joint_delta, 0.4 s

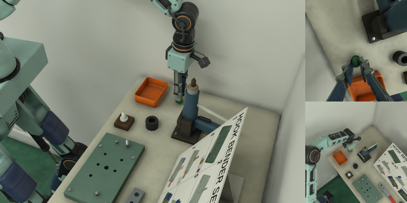R joints -44 53 -32 88 34 49 12, 544 213 51, 0 -1 -100, -21 -98 1, 19. Torso joints 372. Base. Camera 682 -602 791, -20 70 -69, 96 27 0

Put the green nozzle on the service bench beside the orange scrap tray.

R504512508501505483497492
